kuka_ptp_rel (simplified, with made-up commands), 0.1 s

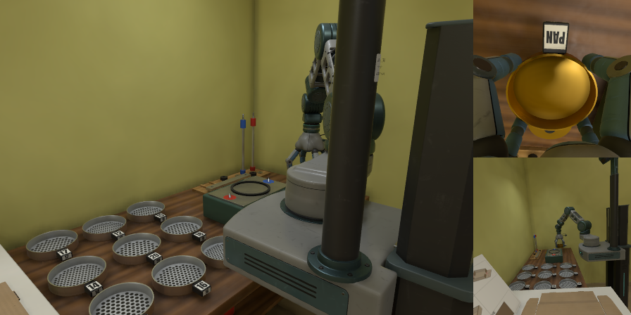R joints 84 -35 40 98 0 42 -99, 355 -477 97, 0 0 -100, 64 77 0, 116, tips 0 -68 157, 67 0 158, 0 68 158, -68 0 157. Torso joints 578. Base. Camera -235 576 478, 65 -72 -26, -74 -67 0

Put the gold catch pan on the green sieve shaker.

PTP_REL {A1 -0.49, A2 -2.50, A3 -3.76, A4 3.08, A5 0.19, A6 0.78, A7 3.09}
GRIP(101.5)
